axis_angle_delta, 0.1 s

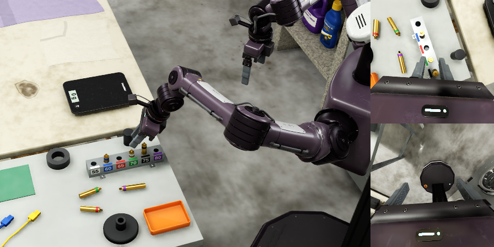R 374 46 273, 0 0 -100, 0 -100 0, 110. L 605 354 108, 43 20 -88, 42 -91 0, 30. Camera -92 1462 1450, 31 -65 -70, -87 -48 6

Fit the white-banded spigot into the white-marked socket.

right position: 0.0 0.0 0.0; rotation: 0.69 -0.73 0.01 0.1
left position: 0.5 0.5 -1.4; rotation: 0.63 -0.71 -0.32 0.2
